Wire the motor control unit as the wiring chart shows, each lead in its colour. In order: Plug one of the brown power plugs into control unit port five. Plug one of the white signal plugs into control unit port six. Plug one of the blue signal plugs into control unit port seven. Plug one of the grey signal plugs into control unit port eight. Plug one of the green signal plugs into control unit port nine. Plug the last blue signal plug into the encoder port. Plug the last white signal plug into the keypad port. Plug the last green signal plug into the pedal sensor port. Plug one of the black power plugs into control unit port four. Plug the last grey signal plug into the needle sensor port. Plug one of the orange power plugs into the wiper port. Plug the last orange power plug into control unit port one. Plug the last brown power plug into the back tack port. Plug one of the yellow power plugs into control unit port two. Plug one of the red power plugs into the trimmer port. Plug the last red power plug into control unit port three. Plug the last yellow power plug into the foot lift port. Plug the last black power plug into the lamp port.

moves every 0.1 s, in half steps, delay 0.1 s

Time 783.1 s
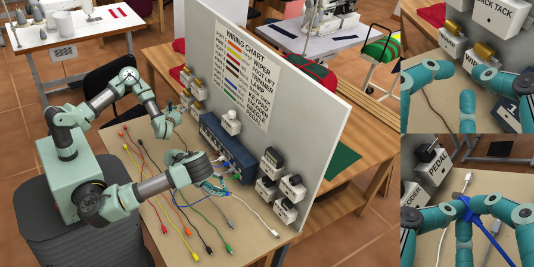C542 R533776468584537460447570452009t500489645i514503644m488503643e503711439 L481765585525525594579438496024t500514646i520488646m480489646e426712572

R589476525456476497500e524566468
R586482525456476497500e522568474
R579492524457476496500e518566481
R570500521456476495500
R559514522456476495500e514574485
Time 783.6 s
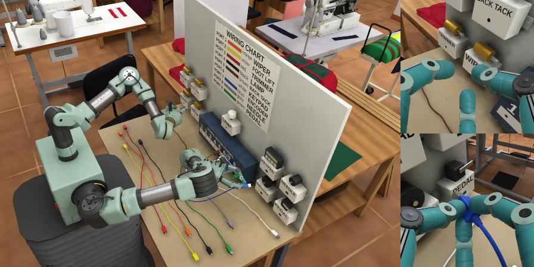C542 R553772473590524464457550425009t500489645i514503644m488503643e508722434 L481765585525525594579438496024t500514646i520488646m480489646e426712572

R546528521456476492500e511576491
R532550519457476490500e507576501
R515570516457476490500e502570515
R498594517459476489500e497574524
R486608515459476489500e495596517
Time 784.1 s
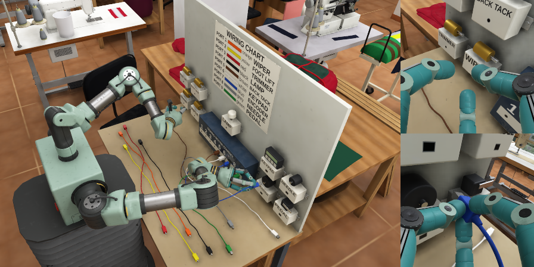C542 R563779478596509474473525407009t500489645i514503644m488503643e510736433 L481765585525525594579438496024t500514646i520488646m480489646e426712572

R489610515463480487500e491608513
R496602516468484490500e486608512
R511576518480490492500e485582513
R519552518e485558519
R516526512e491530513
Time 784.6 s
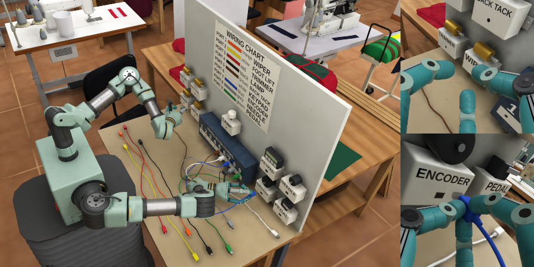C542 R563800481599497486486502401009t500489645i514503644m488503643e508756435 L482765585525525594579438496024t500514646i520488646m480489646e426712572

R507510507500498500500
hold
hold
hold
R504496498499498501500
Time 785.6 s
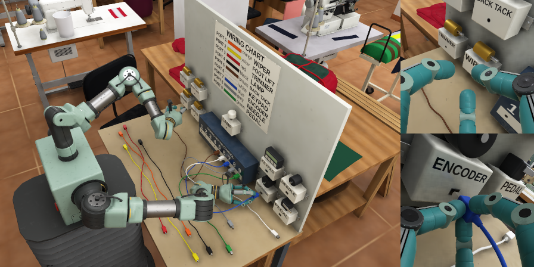C542 R567804484599496488488499401009t500489645i514503644m488503643e507761436 L481765585525525594579438496024t500514646i520488646m480489646e426712572

R504496501
R504496504500500500500
R504496504
R506496505
R506496503
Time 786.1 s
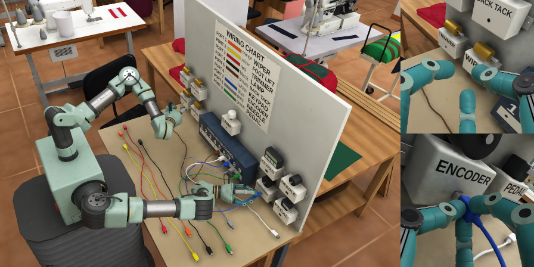C542 R569804484599496488488499401009t500489645i514503644m488503643e506761437 L481765585525525594579438496024t500514646i520488646m480489646e426712572

R507496504
hold
R504498501
hold
hold
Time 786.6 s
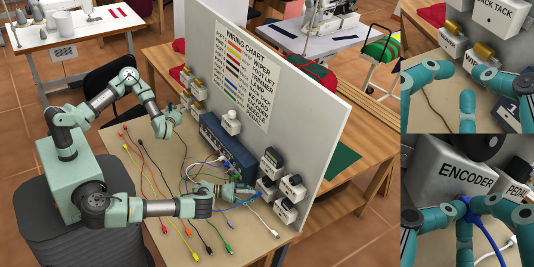C542 R570804485599496488488499401009t500490645i514503645m488503643e506761438 L481765585525525594579438496024t500514646i520488646m480489646e426712572

R506496500
R510496504
R514494505500498500500
R517494505e497502506
R520494505e497506503
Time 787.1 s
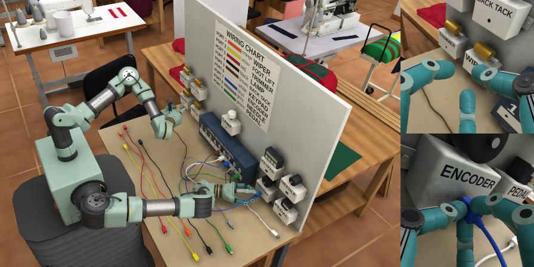C542 R571804486599496489489499401008t500491644i514505644m488504643e506761438 L481765585525525594579438496024t500514646i520488646m480489646e426712572

R523494505500500500500e497508503
hold
hold
hold
hold
R510494498
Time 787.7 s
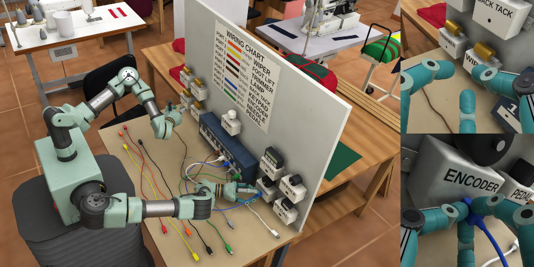C542 R572804486599497489489499401008t500493643i514505644m488505643e506762438 L481765585525525594579438496024t500514646i520488646m480489646e426712572

R504494496
R500496494
R496496496
R496496496
hold
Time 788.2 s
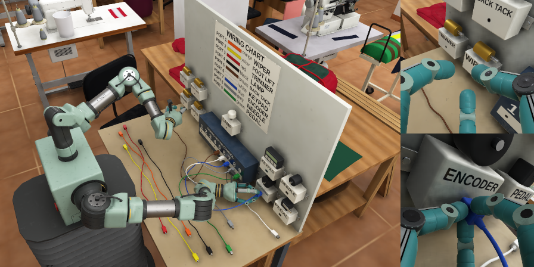C542 R572804486599496489489499401008t500492644i514505644m488505643e506762437 L482765585525525594579438496024t500514646i520488646m480489646e426712572

hold
R497496497
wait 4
R496496496
hold
hold
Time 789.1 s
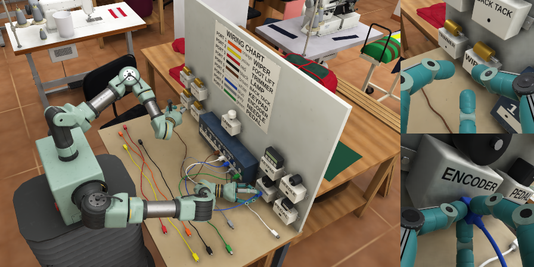C542 R572804486599496489489499401008t500491644i514504644m488504643e506762437 L481765585525525594579438496024t500514646i520488646m480489646e426712572

Rt500492504
Rt500488506
R496496499t500484506
Rt500488504i479496488m521496488
Rt500492502i510507498m491506498
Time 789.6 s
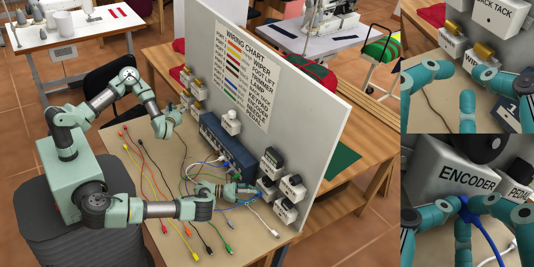C542 R571804485599496489489499401013t500483648i514501644m487501643e506762436 L481765585525525594579438496024t500514646i520488646m480489646e426712572

Rt500496501i509507498m491507498
Rt500499500i509508498m491508498
Rt500503498i510507500m489508499
Rt500507497i504502502m494503501
Rt500508497i501499502m498500502
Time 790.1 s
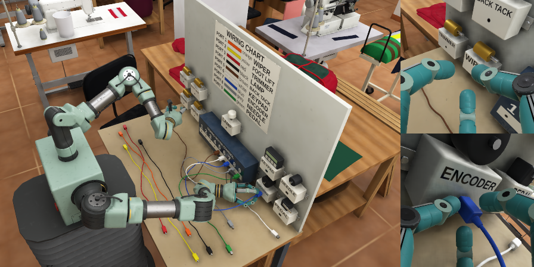C542 R571804486599496489489499401029t500484647i524510642m477510640e506762437 L481765585525525594579438496024t500514646i520488646m480489646e426712572

Rt500503499i497499503m503500504
Rt500499501i496500502m504500504
Rt500496502
Rt500495502
Rt500498501
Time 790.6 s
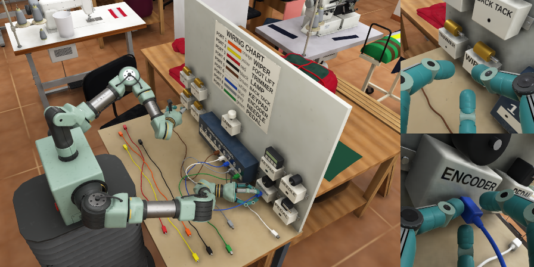C542 R571804486599496489489499401025t500487647i522510645m478510645e506762437 L481765585525525594579438496024t500514646i520488646m480489646e426712572

Ri499501501m501500501
Rt500502499i499501501m501501501
hold
R494496500m501501501
R475494507i499501500
R452488513503500500500
R443462518510504501500m501500500
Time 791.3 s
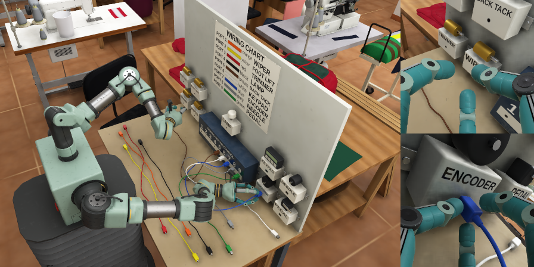C542 R568803487599496489489499401024t500486646i520512646m480512647e506763436 L481765585525525594579438496024t500514646i520488646m480489646e426712572

R447432516520510505500
R468402506530516506500
R488388492536518509500
R506380481541520508500e512460481
R513380477541520508500e512454484
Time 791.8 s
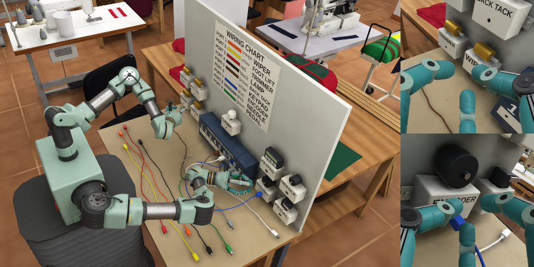C542 R562788488598503481481515403024t500486646i520512646m480512647e507762434 L481765585525525594579438496024t500514646i520488646m480489646e426712572

R516382474541522508500e510458490
R517388472541522508500e508460491
R519398468543524507500e506468497
R518408465541524505500e506466497
R518424462540526504500e503476503
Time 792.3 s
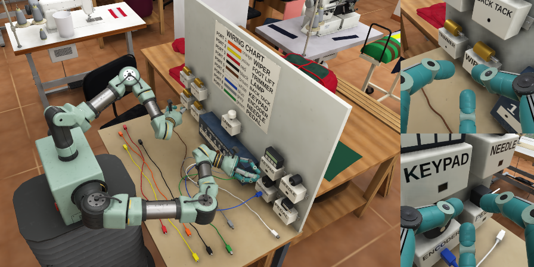C542 R566766482593517469464542417024t500486646i520512646m480512647e509753430 L481765585525525594579438496024t500514646i520488646m480489646e426712572

R520436461538528503500
R521452457538530503500
R522466455537530501500
R522482452535532500500
R522494450532534497500
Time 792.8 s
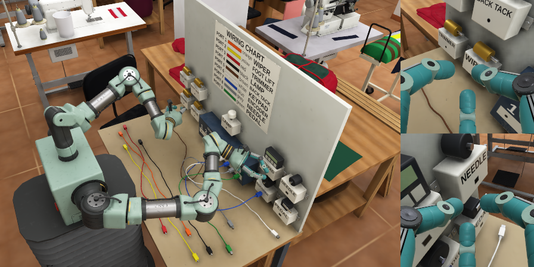C542 R572755472584531456447563443024t500486646i520512646m480512647e510750430 L481765585525525594579438496024t500514646i520488646m480489646e426712572

R522510447531536496500
R523522445531536496500
R522532447531536496500
R519538450532536494500
R515546454531536493500
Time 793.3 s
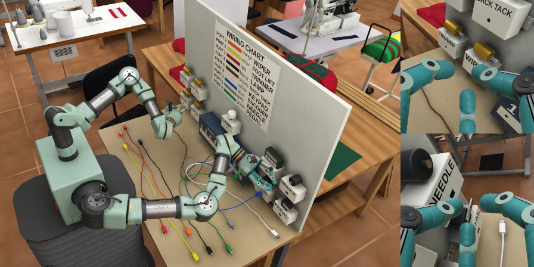C542 R578760461572541444437574474024t500486646i520512646m480512647e509752430 L481765585525525594579438496024t500514646i520488646m480489646e426712572

R513554460532534492500
R509564467534534490500
R505574474535532492500
R499584483535530489500
R495596493536528487500e493532505
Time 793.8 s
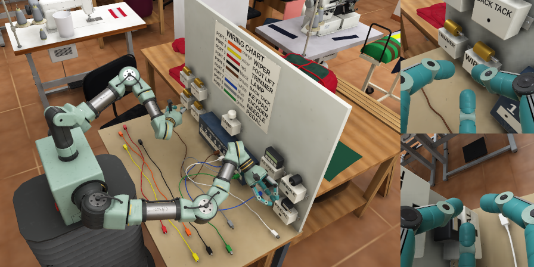C542 R580775454560552439440580508024t500486646i520512646m480512647e508757431 L481765585525525594579438496024t500514646i520488646m480489646e426712572

R492606500536526484500e492538503
R489616506538526486500e489540503
R490618505535524486500
R493614502532520486500
R501596493522514491500
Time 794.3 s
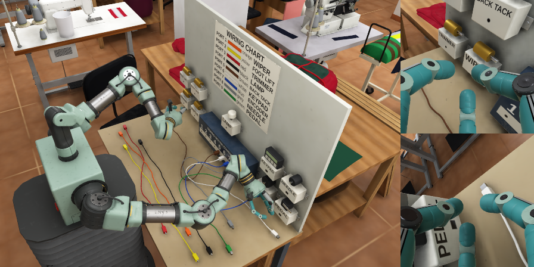C542 R579797455555560442452579537024t500486646i520512646m480512647e507764431 L481765585525525594579438496024t500514646i520488646m480489646e426712572

R508572486
R508540486
R502516491501500499500
hold
hold
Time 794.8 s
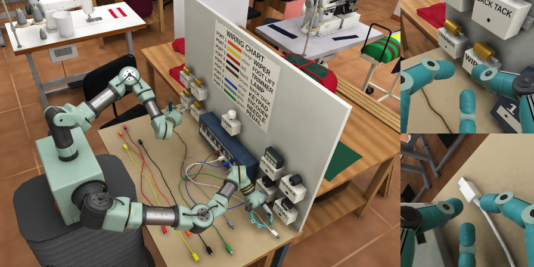C542 R581809453554563444456578545024t500486646i520512646m480512647e505769430 L482765585525525594579438496024t500514646i520488646m480489646e426712572

hold
hold
hold
R496496502
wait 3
R507510490
R516522480501500501500
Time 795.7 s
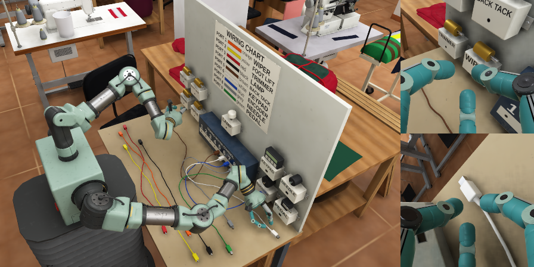C542 R581810453555563444456578545024t500486646i520512646m480512647e505770430 L481765585525525594579438496024t500514646i520488646m480489646e426712572

R523528472
R521524471
R517516475
R512510481
R505504488
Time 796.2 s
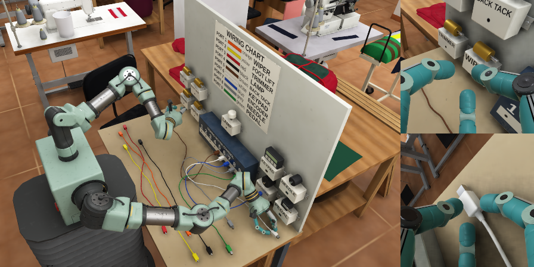C542 R586815448554563445456577545024t500486646i520512646m480512647e505769429 L482765585525525594579438496024t500514646i520488646m480489646e426712572

hold
hold
hold
Ri497498500m503498500
hold
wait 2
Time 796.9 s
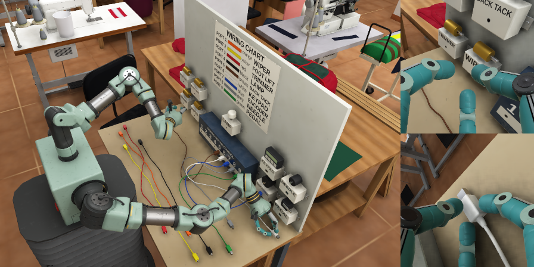C542 R587815447554563445456577545021t500486646i518511646m482510647e505769429 L481765585525525594579438496024t500514646i520488646m480489646e426712572

hold
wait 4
Ri484491495m517491494
Ri480488487m521488487
Ri480488487m520488487
Ri478492486m522492486
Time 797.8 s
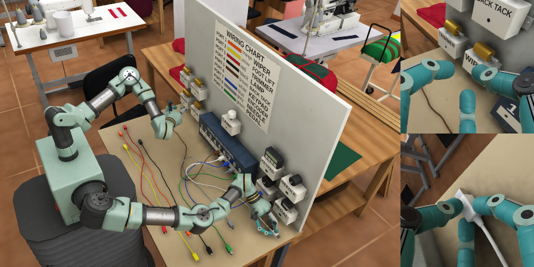C542 R587816447554563445456577545011t500486646i514503644m487503645e505769429 L481765585525525594579438496024t500514646i520488646m480489646e426712572

Ri479496489m521496488
Rt500502500m521497489
hold
Rt500503500
hold
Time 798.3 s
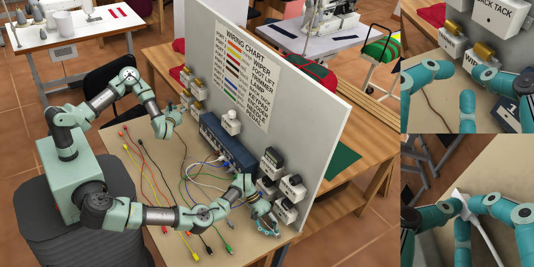C542 R587815447554563445456577545011t500486647i514502644m487501644e505769429 L481765585525525594579438496024t500514646i520488646m480489646e426712572

hold
hold
Rt500500499i498501497m503501497
Rt500500498i510506498m490506498
hold
Ri510506498m490505498
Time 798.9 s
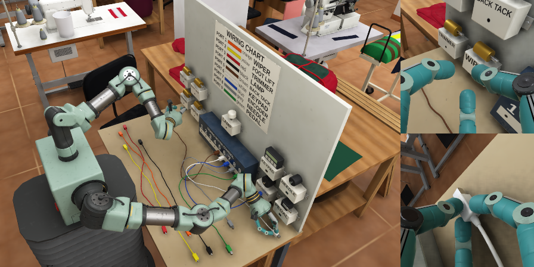C542 R587815447554563445456577545013t500487646i516503643m486503643e505769429 L481765585525525594579438496024t500514646i520488646m480489646e426712572

Rt500499500i507505501m492506501
Rt500500501i500503503m498504503
Ri497502504m502503504
Ri495501503m504501503
Rm504500502
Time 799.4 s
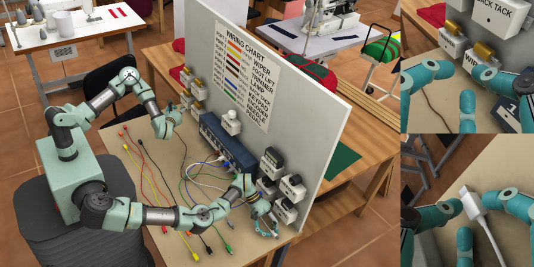C542 R587815447554563445456577545027t500487646i523511645m477511645e505769429 L481765585525525594579438496024t500514646i520488646m480489646e426712572

Ri498500501
Ri499500501
hold
hold
Ri496498500m504499500
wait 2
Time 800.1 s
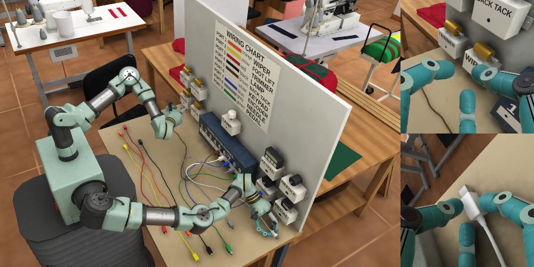C542 R587815447554563445456577545022t500487646i519510647m481511647e505769429 L481765585525525594579438496024t500514646i520488646m480489646e426712572

Rm501499500
hold
hold
hold
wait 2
Ri482490492m516491494
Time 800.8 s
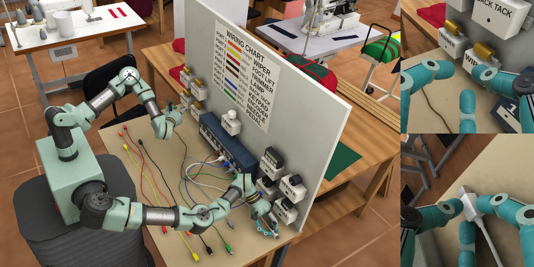C542 R587815447554563445456577545019t500487646i517509647m483510646e505769429 L481765585525525594579438496024t500514646i520488646m480489646e426712572

Ri479489487m520488487
Ri479489487m520488487
Ri477493486m522492486
Rm524497486
Rm526500486
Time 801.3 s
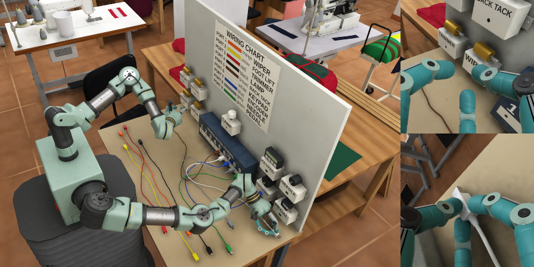C542 R587816447554563445456577545011t500486647i513502644m487502643e505769429 L481765585525525594579438496024t500514646i520488646m480489646e426712572

Rt500502500
Rt500503499m524498485
hold
hold
Rt500499500i494502496m503501496
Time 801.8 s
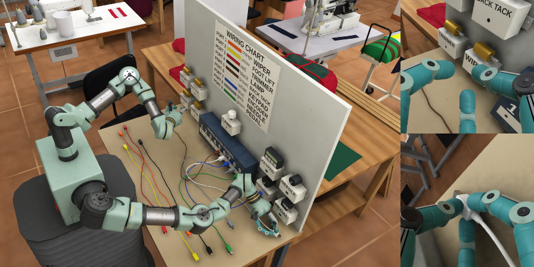C542 R587816447554563445456577545011t500487647i515499645m490506643e505769429 L481765585525525594579438496024t500514646i520488646m480489646e426712572

Ri509507498m490505498
Rm489504498
Ri509507498m489504498
Ri507506501m489505501
Ri500505503m496503505
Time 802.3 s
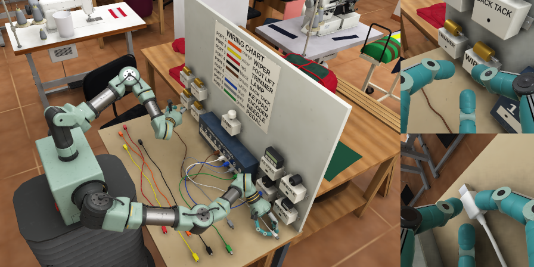C542 R587815447554563445456577545025t500486647i524506642m480510640e505769429 L481765585525525594579438496024t500514646i520488646m480489646e426712572

Ri497503504m502500504
Ri495502503m505498504
Rm504499503
Ri497501500
Ri498500500
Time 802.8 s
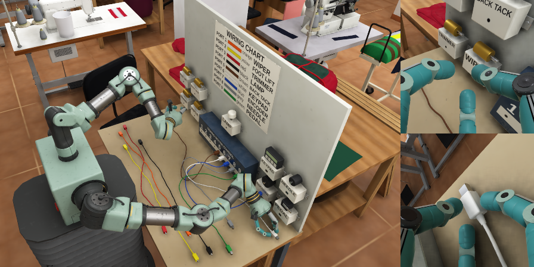C542 R587815447554563445456577545025t500486647i521511646m480512646e505769429 L481765585525525594579438496024t500514646i520488646m480489646e426712572

hold
hold
R496496496
R495498493499500499500
R497498492
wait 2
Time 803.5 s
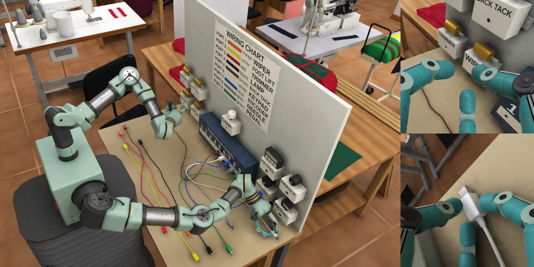C542 R587816447554563444456578545024t500486647i520511646m480512647e505770429 L481765585525525594579438496024t500514646i520488646m480489646e426712572

Rm500499500
hold
hold
Ri497499500m503498500
hold
Rm503499500
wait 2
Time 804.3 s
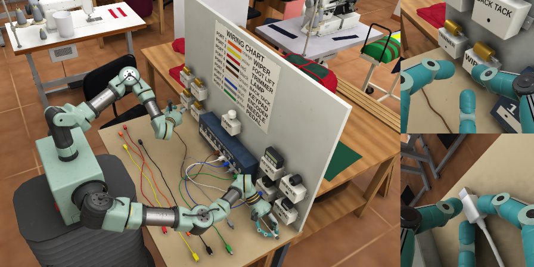C542 R587816446555563444456578545020t500486647i517510646m483510647e505770429 L481765585525525594579438496024t500514646i520488646m480489646e426712572

hold
hold
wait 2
Ri484491495m517490493
Ri480488487m520488487
Ri480488487m520488487
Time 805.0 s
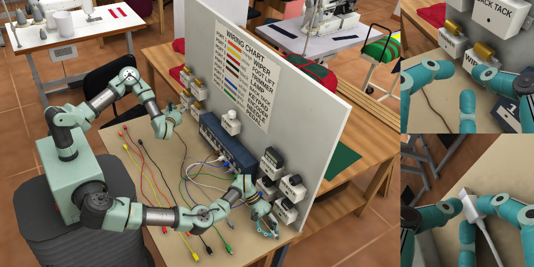C542 R587816446555563444456578545017t500486647i515509646m485508646e505770429 L481765585525525594579438496024t500514646i520488646m480489646e426712572

Ri478492487m522492486
Rt500502499m524497485
Rt500504499m525499485
Rt500505499i478495488
Rt500506499i477494487m523498487
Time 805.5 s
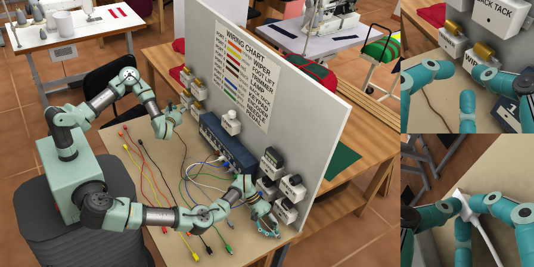C542 R587816446555563444456578545011t500486647i515502645m490502643e505770429 L481765585525525594579438496024t500514646i520488646m480489646e426712572

Rt500506499i475495486
hold
hold
hold
Rt500498499i495500497m504501496
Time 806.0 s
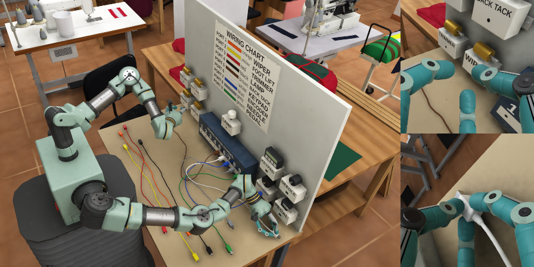C542 R587816446555563444456578545010t500488647i516502646m491504643e505770429 L481765585525525594579438496024t500514646i520488646m480489646e426712572

Rt500497498i511506499m490506498
Rt500496497i510506498
Rt500496498i510506498m490505498
Rt500500501i504504500m489505501
Rt500502502i497503502m496503504
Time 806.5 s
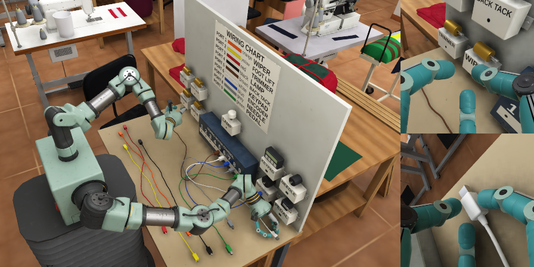C542 R587816446555563444456578545027t500484645i526508644m481510640e505770429 L481765585525525594579438496024t500514646i520488646m480489646e426712572

Ri494502503m500501505
Ri494502502m503499504
Rm503499502
Rm502499501
Rm501500501
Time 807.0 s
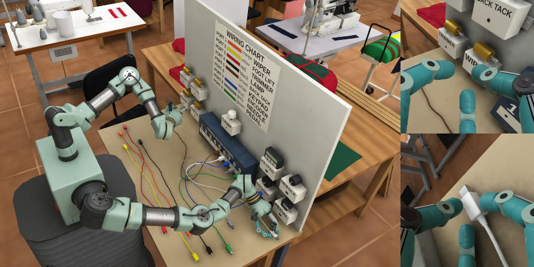C542 R587816446555563444456578545024t500486647i520511646m479512646e505770429 L481765585525525594579438496024t500514646i520488646m480489646e426712572

hold
hold
R485486511
R475478521
R462468533
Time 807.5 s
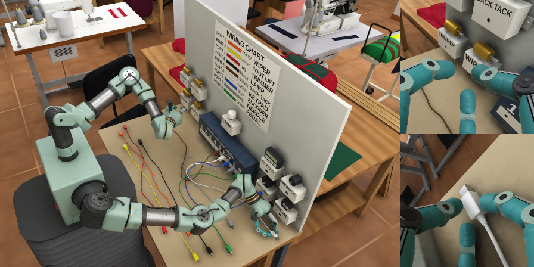C542 R586814448555563444456578545024t500486647i520511646m480512646e505770428 L482765585525525594579438496024t500514646i520488646m480489646e426712572

R456464539
R458464537
R466470531
R478482518
R486490509
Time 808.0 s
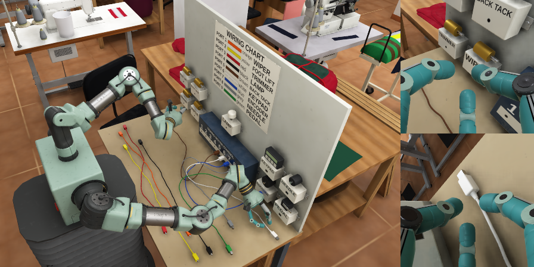C542 R579809454555563445456578545024t500486647i520511646m480512646e505771429 L481765585525525594579438496024t500514646i520488646m480489646e426712572

hold
hold
hold
R505504488501498501500
R515514475501496501500
R524522462501494501500
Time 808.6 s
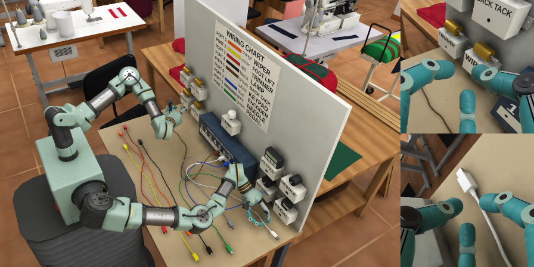C542 R579809454555563445456578545024t500486647i520511646m480512646e505771429 L481765585525525594579438496024t500514646i520488646m480489646e426712572

R528526458500494500500
R527522462
R523518472
R516512480
R511508485
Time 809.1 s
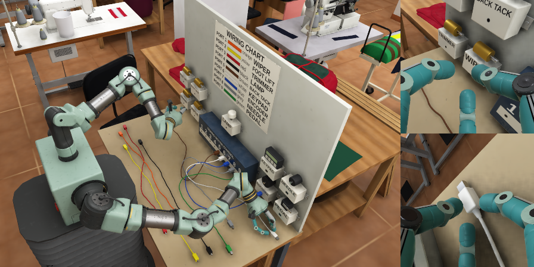C542 R584814448556563446454577544024t500486647i520511646m480512646e505771425 L482765585525525594579438496024t500514646i520488646m480489646e426712572

R505502491
hold
hold
hold
Ri497498500m503498500
hold
